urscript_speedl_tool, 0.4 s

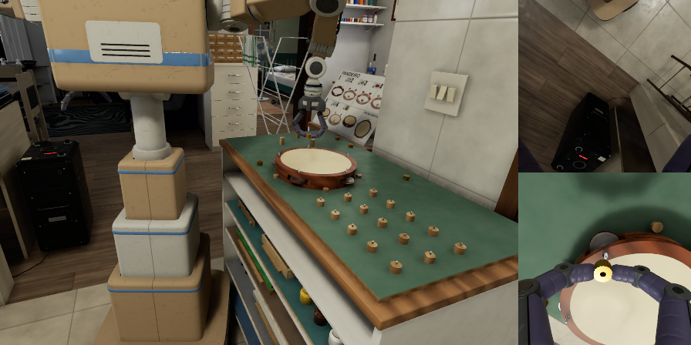R 183 320 1054, 0 100 0, 91 0 -42, 12, tips 0 -16 130, 0 12 131. L -681 285 1274, 0 100 0, -47 0 -88, 126, tips 0 101 126, 0 -101 129. Base. Camera 1290, 1 40 92, 100 -3 0

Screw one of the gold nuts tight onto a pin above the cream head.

speedl(in_tool([-0.002, 0.008, 0.038, 0.00, 0.00, -0.18]), a=5) # right
rq_move(255) # right
set_thumb([0.000, 0.000, 0.000]) # right
set_index([0.000, 0.000, 0.000]) # right
speedl(in_tool([0.000, 0.000, 0.000, 0.00, 0.00, 0.00]), a=5) # left
rq_move(0) # left
set_thumb([0.000, 0.000, 0.000]) # left
set_index([0.000, 0.000, 0.000]) # left
set_base([0.000, 0.000, 0.000])
